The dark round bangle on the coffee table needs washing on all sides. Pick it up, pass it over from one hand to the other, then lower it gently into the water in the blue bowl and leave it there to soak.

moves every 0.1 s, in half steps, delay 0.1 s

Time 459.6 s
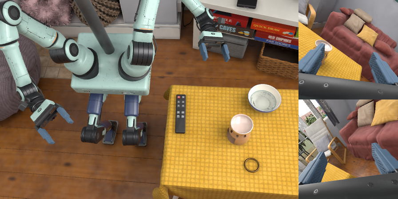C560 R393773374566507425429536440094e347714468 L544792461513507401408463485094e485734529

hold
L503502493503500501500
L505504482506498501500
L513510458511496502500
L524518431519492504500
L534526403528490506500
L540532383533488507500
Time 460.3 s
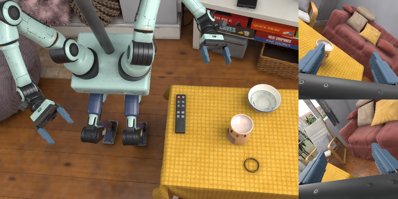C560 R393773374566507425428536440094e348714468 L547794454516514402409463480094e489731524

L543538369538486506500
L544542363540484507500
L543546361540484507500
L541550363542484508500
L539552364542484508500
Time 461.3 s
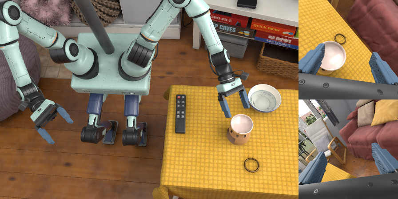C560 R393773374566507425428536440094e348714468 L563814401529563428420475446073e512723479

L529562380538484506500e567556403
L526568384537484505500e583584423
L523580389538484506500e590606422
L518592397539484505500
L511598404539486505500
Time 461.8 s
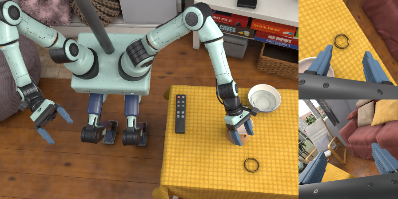C560 R393773374566507425428536440094e348714468 L568827377532580450427487433064e527739461

L503592421535488506500
L499576441527490504500
L500552464518494502500
L500532481510496501500
hold
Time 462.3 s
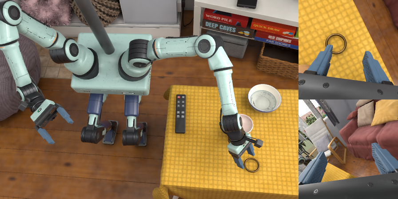C560 R393773374566507425428536440094e348714468 L569842364532589469432499427064e533755446

hold
L502502499
hold
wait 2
L501508497
L504520495
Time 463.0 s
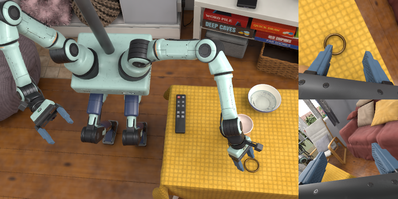C560 R393773374566507425429536440094e348714468 L569844364532590470432500426064e533756446

L509542489
L515560483
L518572481
L518574481e509564470
L512564485502502499500e505552475
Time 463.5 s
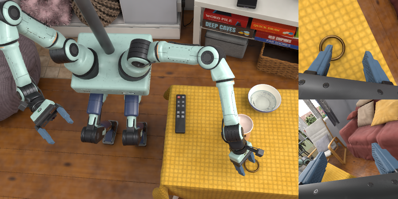C560 R393773374566507425428536440094e348714468 L571855361532590470433500426064e535766442

L502550492e503538479
L487532499500502500500e501514490
L470520505500502500500
L448510513500504500500
L429504520500506500500
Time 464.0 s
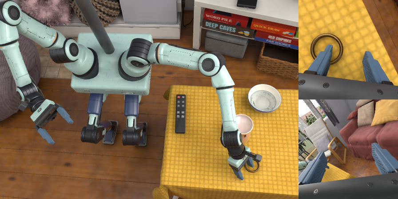C560 R393773374566507425428536440094e347713467 L568862360532590470431500427064e535769440

L416502525500508500500
R503500501 L406500529500510500500
R512506499501498502500 L399500529500510500500e483450504
R526514500502498506500 L397500530501512502500e484458501
R551528497505496511500 L397500530501512502500e484462501
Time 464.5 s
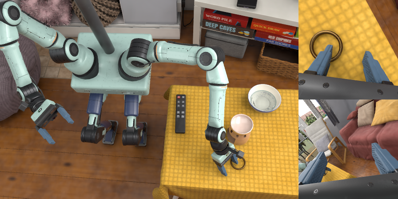C560 R394774374567508426429535440094e347714467 L550862366530590468427500432064e533760441

R577542497507492517500 L398502531501512502500e488470503
R600554496509490521500 L396502531500514500500e491478501
R616562498511488524500 L396502531500514500500e493482500
R624568499510488527500 L395500529500514500500
R627570500512488528500 L397500530500514500500
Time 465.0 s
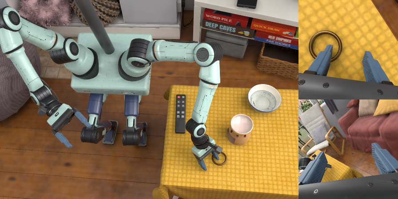C560 R413784373569521431428529437094e349716457 L530862372527590465421500439064e531755441

R628572502512488528500 L402500529501516502500
R626572503512486528500 L409500526501516502500
R628572504512486528500 L428498521500512500500
R626570505512486528500 L448494515500510500500
R617566506512488526500e592516439 L473486510
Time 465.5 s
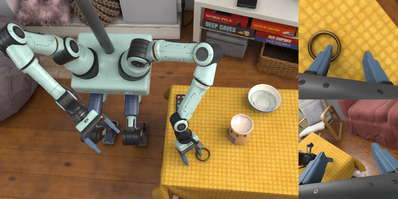C560 R438798372569540439429520433094e357721440 L513862377524590463416500446064e531755440

R604560508511490524500e612504462 L492478506500502500500
R597556505510490522500e627498481 L507468507500498500500e482458512
R603558506508490523500e643500492 L525452517500494500500e473434525
R613562507509488525460e654508497 L547434531499488498500e459410539
R619566510509488528460e659518505 L566420550497482499500e442388553
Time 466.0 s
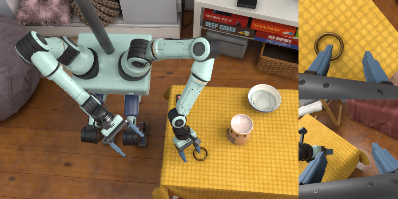C560 R460811374566555448432514428092e382722434 L515854380525590463416500445064e527746444

R618566511509488528460e653528509 L578416563497478499500
R608562510509490525473e632534511 L577422566498476497500
R596556508508492523500e611538508 L572428562498478497500e388394519
R582548508508492519500e588538502 L564438556498480497500e384412498
R568540508505494516500e565534500 L553450547499484498500e400436490
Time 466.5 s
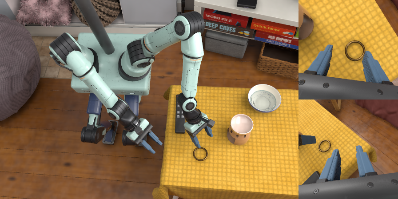C560 R481823375558569457435508424034e407729435 L530838391531588465426500433064e508723452

R555532507503494512500e548530497 L541464540502486499500e433460496
R547528505504496509500 L535472535502488499500e466478513
R542526506504496509500 L534472530500490500500
R539524505504496509500 L534470530499490498500
R550530507505494511500 L543460536499488498500
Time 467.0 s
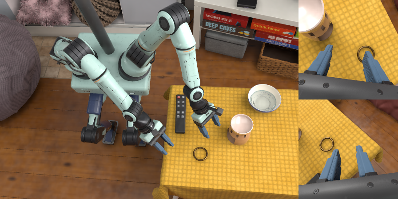C560 R491829376554574461437505422034e415735433 L537832398534588468431500427064e500718455

R574544511507492517500e538564467 L561442553498482497500
R595558514510490522500e550590460 L577426566498476497500
R604564513509490525500e561608465 L585418574498474497500
R597558513508492523500e559612473 L580424570499476498500
R578548513507492517500 L563438559500480500500
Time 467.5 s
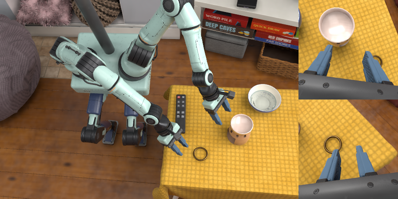C560 R508839378545584469442501419034e425752427 L552818410541587472443500418064e504718477

R556534509505494511500 L545456542500486500500
R531520503 L525474524
hold
hold
R503500501 L503500501
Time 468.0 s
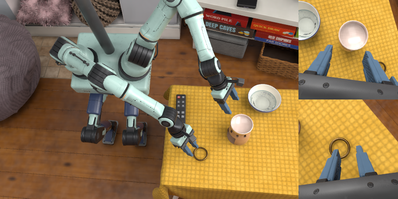C560 R515844379542586472444500417034e430761426 L558813415542587475448500415064e505719485

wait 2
L500500500
hold
R502504499
R503512498501500502500
R510528493
R518548488
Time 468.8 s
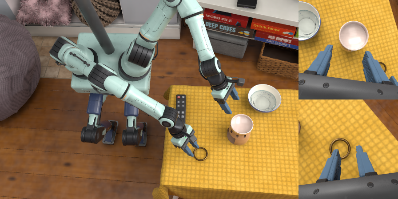C560 R516845379541587472444500417034e430763425 L558813415543587475448501415064e505719485

R525564483
R527574482
R523572485
R519560490
R513544491
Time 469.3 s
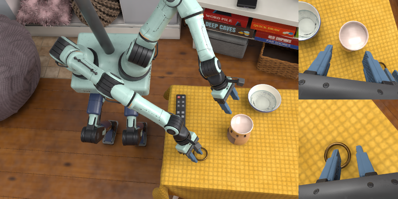C560 R521858376541587473444500417034e435780426 L558813415543587475448500415064e505719485

R508530494
R505518497
hold
hold
hold
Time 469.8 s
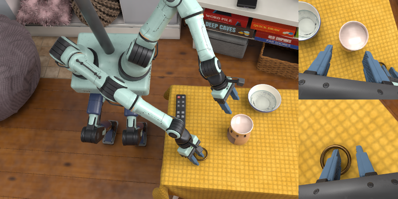C560 R522862375541587472444500417034e436785426 L558813415543587475448500415064e505719485

R500500500500500500490
R500500500500500500490
R500500500500500500490
R500500500500500500490
R500500500500500500491
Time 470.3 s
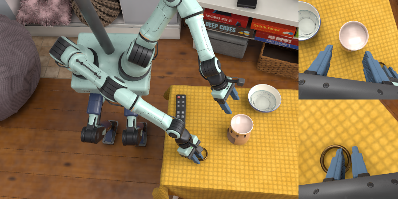C560 R522862375541587472444500417014e436785426 L558813415543587475448500415064e505719485

R500500500500500500493
R500500500500500500495
hold
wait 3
R498494501 L500500500498500501500
R495488503 L497500502497498502474
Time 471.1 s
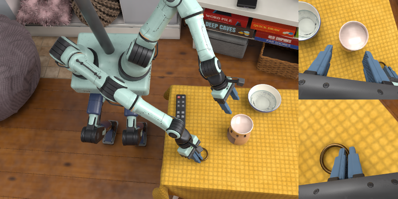C560 R522862376541587472444500417008e436785426 L558813415542587474448500415064e505719485

R496474512503500501500 L491502508493498507500
R497462524508498497500 L482504517489498512500
R503452544517496493500 L474506527483496521500
R509448561527494490500 L465508535475496528500
R519448579537492487500 L460510541472494533500
